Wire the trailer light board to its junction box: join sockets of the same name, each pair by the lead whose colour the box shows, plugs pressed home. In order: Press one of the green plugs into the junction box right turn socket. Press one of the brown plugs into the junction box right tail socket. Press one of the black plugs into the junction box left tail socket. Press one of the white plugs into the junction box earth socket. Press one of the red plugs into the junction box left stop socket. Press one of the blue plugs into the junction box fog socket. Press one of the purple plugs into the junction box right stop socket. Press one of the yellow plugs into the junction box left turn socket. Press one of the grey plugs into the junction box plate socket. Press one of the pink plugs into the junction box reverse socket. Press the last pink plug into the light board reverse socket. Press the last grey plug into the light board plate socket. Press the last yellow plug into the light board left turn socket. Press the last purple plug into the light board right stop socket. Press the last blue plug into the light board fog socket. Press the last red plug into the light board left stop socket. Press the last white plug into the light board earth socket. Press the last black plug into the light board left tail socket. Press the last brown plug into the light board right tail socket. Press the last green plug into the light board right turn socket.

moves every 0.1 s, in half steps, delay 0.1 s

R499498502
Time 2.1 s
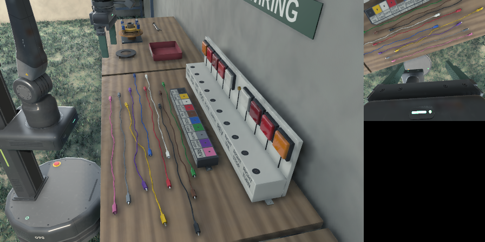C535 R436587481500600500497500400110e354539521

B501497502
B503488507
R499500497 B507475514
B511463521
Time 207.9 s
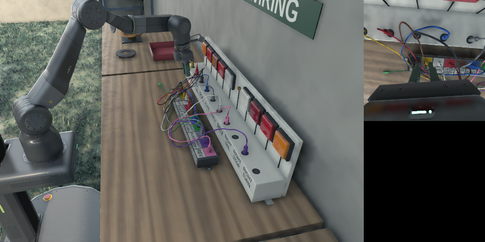C535 R504645551513599506541500409020e414564511

R497502489497490505500
R498500495497496501500
hold
R498498499500500500500
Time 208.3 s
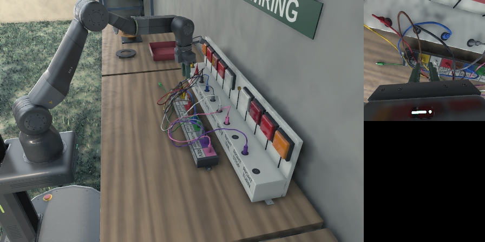C535 R503646549508600505550500414020e416565510

hold
hold
R501512507498506504500
R504528514496514507500
R508542520494518511500
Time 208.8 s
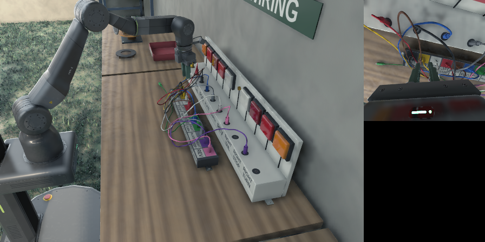C535 R504647550507600504549500413020e417566511

R508546520494518511500
R505546512497512505500
R501538503
R496532498
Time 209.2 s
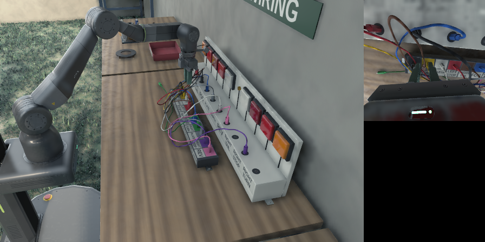C535 R505657554500600500538500408020e423574517

R498528499502500501480
R499516497
R499504497500500500500
hold
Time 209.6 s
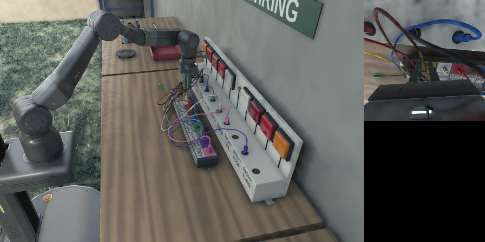C535 R505663554500600500538500407020e425576517

hold
hold
hold
hold
R501496498
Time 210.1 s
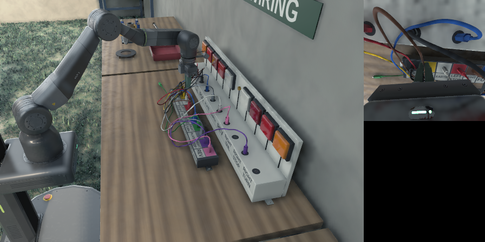C535 R505663554500600500538500407003e424576518

R506488501
R513476505
R518464509
R516452513500502500500
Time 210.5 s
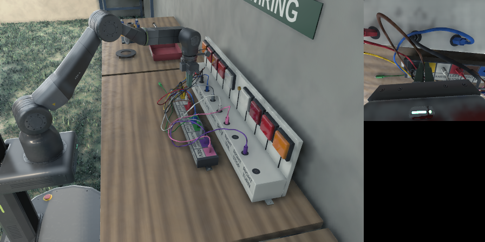C535 R507659555500600500538500407003e425577518

R504436514500506500500
R491422513500510500500
R475420521501516503500
R461428531498522508500
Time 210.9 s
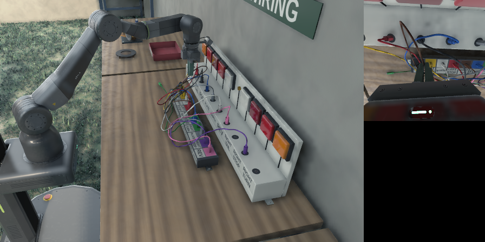C535 R508645558500600500532500405003e425577519

R439456547497530514500
R421482556496536520500
R407500553498538526500
R401512543499538527500
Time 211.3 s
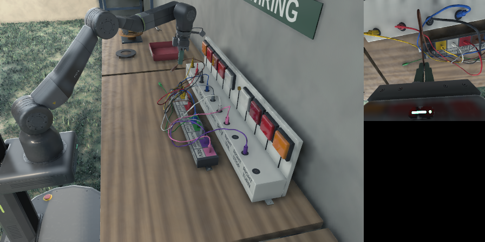C535 R493637569487599499509500400003e421576523

R396524522502534530500
R395534501504530531500
R398540487505528530500
R400542479507526529500
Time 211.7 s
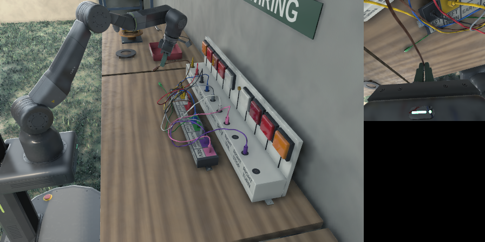C535 R471644573466594506484500401003e414570522

R404544476507524529500
R408546477508522527500
R417550477508520524500
R430554474508518523500
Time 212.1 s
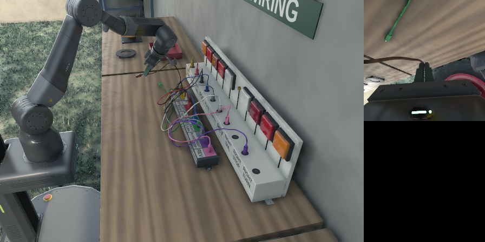C535 R450654569450584518466500406003e409562516

R442560474509516518500
R453560473506514514500
R466548478504510509500
R479534484503506506500
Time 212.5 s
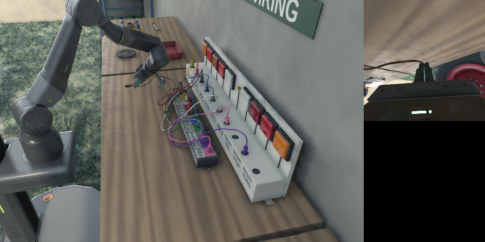C535 R438667564442576529455500411003e409561513

R487518491
R494508495502502501500
hold
R499498497500500500500
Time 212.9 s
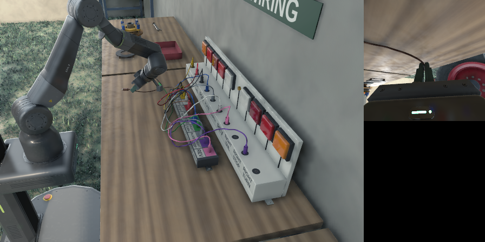C535 R436671562441574532453500412003e411562513

hold
hold
hold
R498508499
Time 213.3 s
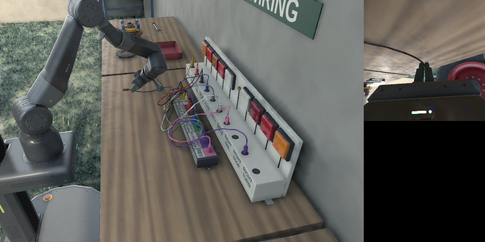C535 R436671562441574531453500412003e411562513

R498518499499500497500
R500524500
R498524499499500497500
R499524497499500497500
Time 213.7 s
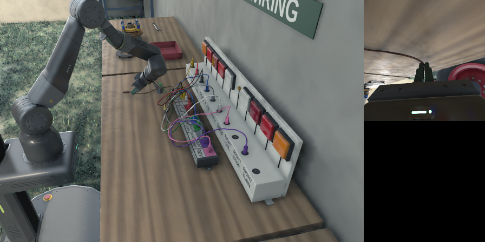C535 R436676562442575531453500412003e412563514

R499520497499500497522
R498512499
R498502499
hold
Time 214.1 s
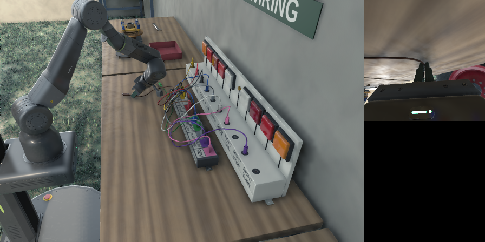C535 R436679562443576530453500412013e413565516

hold
hold
R498496499
R495482502503500504500
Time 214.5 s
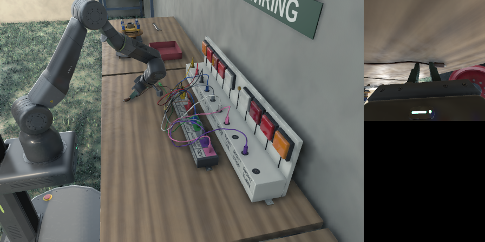C535 R436679562443576530453500412025e413565516

R489466503506498510500
R476462508509496521500
R465466511515494528500
R469476508514494525500
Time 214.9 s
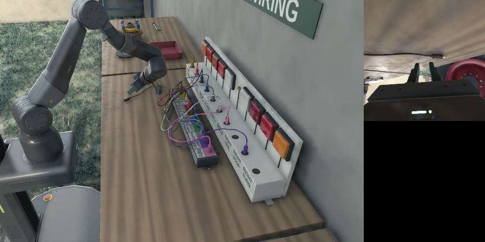C535 R432673564434568533455500411025e413565515

R479486505509494518500
R487492502503496511500
R493496501
R496498500502500501500
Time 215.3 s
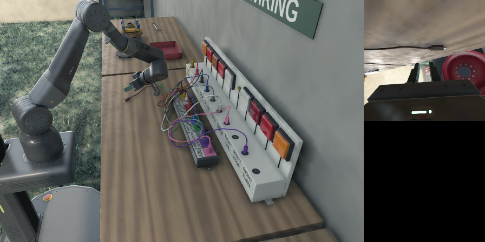C535 R428670565426558534458500409025e415567516

hold
hold
hold
R500498496500492500500
R499498493500480500500
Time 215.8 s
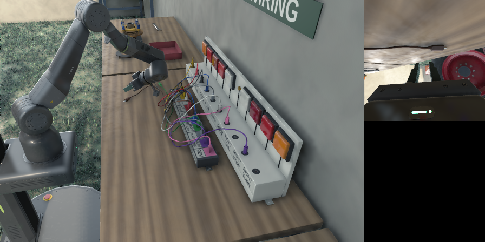C535 R428670565425557534458500409025e415567516

R498500490499466497500
R499498488499454497500
R500498487499448497500
R500500487499446497500
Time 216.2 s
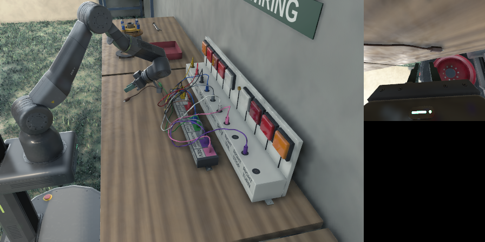C535 R428670564420558515481500402025e416571521

R500500487501446498500
R501498485501444498500
R501498485500444496500
R500500487502446496500
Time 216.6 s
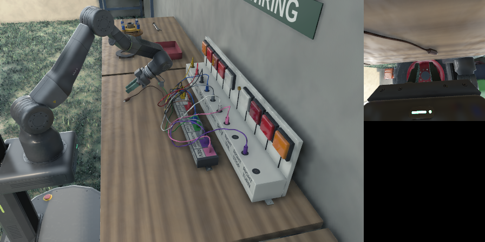C535 R429670561422560482523500403025e415576530

R501498485501446498500
R503498486501446498500
R503500486502446496500
R503500486502450496500
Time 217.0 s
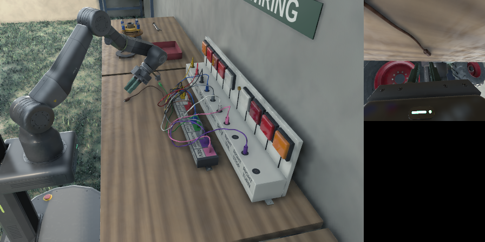C535 R430670558437561453560500420025e409579538

R501498489501462498500
R501498494500476500500
R500500496500488500500
hold
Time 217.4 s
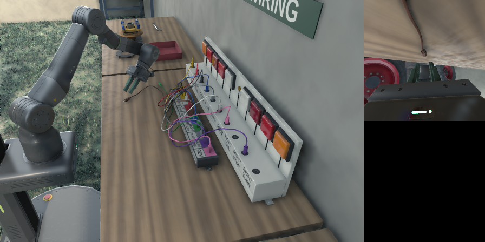C535 R430670557454563437581500441025e403579541

hold
hold
R497508494501498498500
R494518490501496498500
R492526489
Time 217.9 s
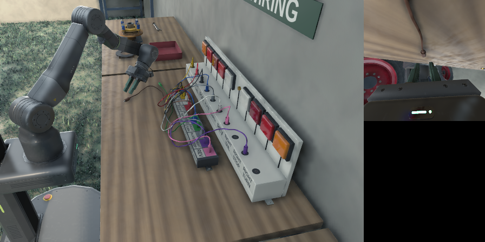C535 R430671556456563436582500443025e403579542

R493530492500498500500
R496528495
R499520497502500501475
R499510497
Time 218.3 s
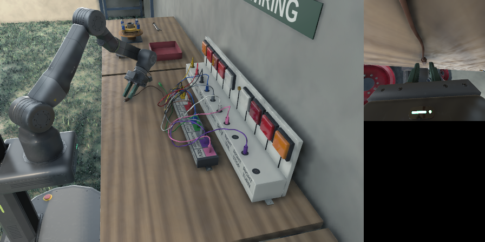C535 R429678555457563435583500444025e403581543

hold
hold
hold
hold
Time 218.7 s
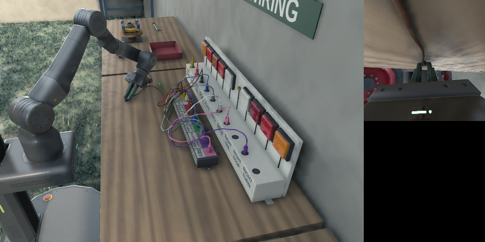C535 R429679554456563436583500444013e404581543

R499496497
R499480497501498498500
R501462489505498496500
R506456454512498490500
R511458415520496488500
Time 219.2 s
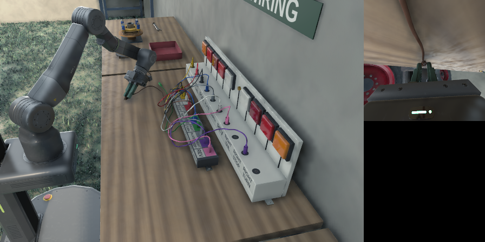C535 R429675554458565436583500445013e402578541

R515462395524496485500
R518466389524494485500
R518468388524494485500
R518468388525494484500
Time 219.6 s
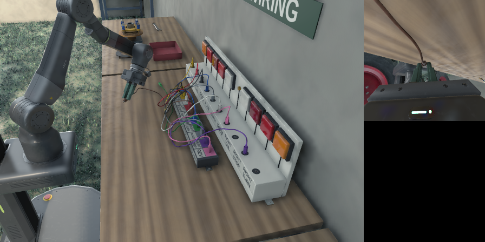C535 R433667533467578447585501447013e398560522

R522466390525494484500
R532464392526494484500
R546462400526494484500
R562460408526494484500
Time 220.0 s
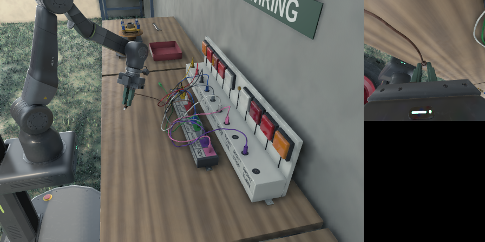C535 R438660509478590463587501451013e389546499

R578460421526494484500
R592458433526494484500
R598456443526494484500
R600458447528496485500
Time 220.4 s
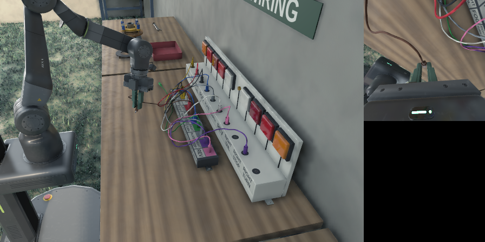C535 R455651491490598482589501455013e386542484

R602458448528496485500
R604458449525494486500
R605462451525494486500
R607468452527494487500
